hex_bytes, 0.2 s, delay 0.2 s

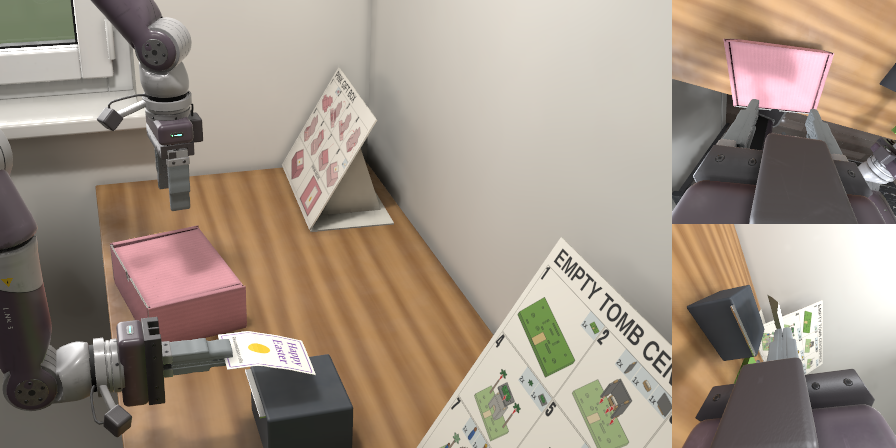R -131 681 963, 97 2 25, 2 -100 0, 0. L -234 613 1281, 0 100 0, 38 0 -93, 69. Base. Camera 1673, 1 46 89, 100 -1 0

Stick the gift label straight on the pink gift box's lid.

A0D80D79D80A84A7E5FFF8577F97F77FF8007C3443800800800
